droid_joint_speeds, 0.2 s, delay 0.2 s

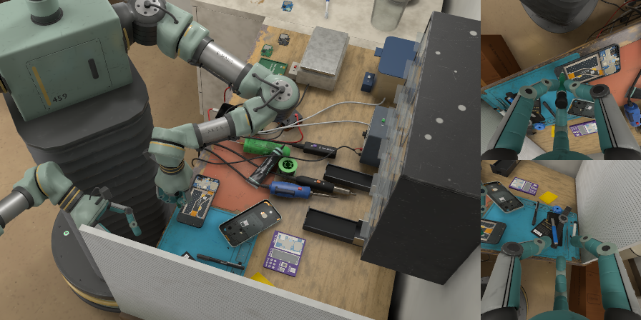R joints 78 31 -127 142 15 -94 -130, 411 -30 141, 71 50 -50, 49 -86 -15, 36, tips 0 -26 146, 23 13 147, -22 12 146. L joints 73 36 -93 133 107 -110 93, 335 129 101, 0 0 -100, -76 65 0, 6, tips 0 14 146, 10 -5 147, -8 -3 146. Torso joints 377. Base. Camera 1015 -79 1259, -50 29 -82, 48 87 1

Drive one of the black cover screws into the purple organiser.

[0.00, 0.00, 0.00, 0.00, 0.00, 0.00, 0.00, 0.75, 0.000, 0.000, 0.000, 0.000, 0.000, 0.000, 0.000, 0.000, 0.000, -0.14, -0.01, 0.18, 0.02, 0.10, -0.21, -2.04, 0.76, 0.000, 0.000, 0.000, 0.000, 0.000, 0.000, 0.000, 0.000, 0.000, -0.002, 0.000, 0.000, 0.00]
